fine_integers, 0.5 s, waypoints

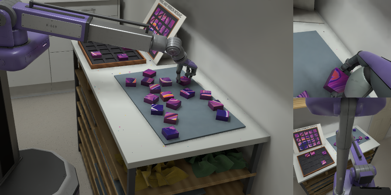R 828 210 31, 0 0 -100, 63 77 0, 47, tips 15 13 122, 24 74 123, 6 77 123, -8 31 78, -18 32 70. Base. Camera 916 -1380 827, -15 85 -50, 98 20 5
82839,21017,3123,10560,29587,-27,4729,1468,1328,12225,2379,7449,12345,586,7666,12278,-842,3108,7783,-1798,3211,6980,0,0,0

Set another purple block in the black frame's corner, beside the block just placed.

82926,21017,4240,10558,29586,-23,2983,1668,3828,11625,2269,5901,12024,591,6479,11948,-830,2932,7108,-1580,3001,6161,-2,18,-2
